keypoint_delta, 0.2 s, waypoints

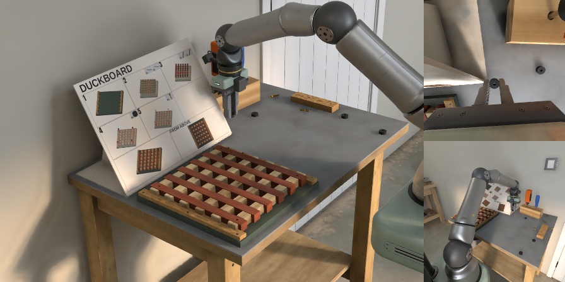R 25 837 1784, 0 100 0, 64 0 77, 19. Base. Camera 897, -2 46 89, 100 4 0

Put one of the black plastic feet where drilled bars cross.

R475479452513500515488500486
